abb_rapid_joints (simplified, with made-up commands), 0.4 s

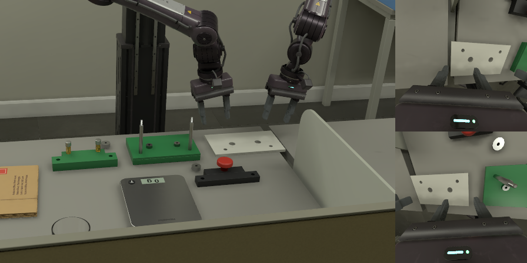R joints 64 -2 -107 75 -56 -18 -20, 359 126 98, 0 18 -98, 3 -98 -18, 60. L joints 73 66 -122 99 -38 -2 -62, 358 314 87, 0 -21 -98, 0 -98 21, 60. Torso joints 870. Base. Camera 1964 -408 917, -85 26 -46, 26 96 7
T_ROB_R: MoveAbsJ [63.5,-1.8,-106.8,74.5,-56.4,-18.4,-19.7], v10, fine, tool0;
T_ROB_R: g_MoveTo 59.6;
T_ROB_L: MoveAbsJ [73.3,66.2,-122.0,98.7,-37.8,-2.4,-61.7], v10, fine, tool0;
T_ROB_L: g_MoveTo 59.7;
Set_torso [870.2];
Set_base [0.0,0.0,0.0];

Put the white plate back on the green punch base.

T_ROB_R: MoveAbsJ [57.6,-5.0,-110.1,64.2,-48.6,-17.4,-24.7], v150, fine, tool0;
T_ROB_L: MoveAbsJ [67.2,61.0,-122.3,91.6,-31.8,-1.5,-62.4], v150, fine, tool0;
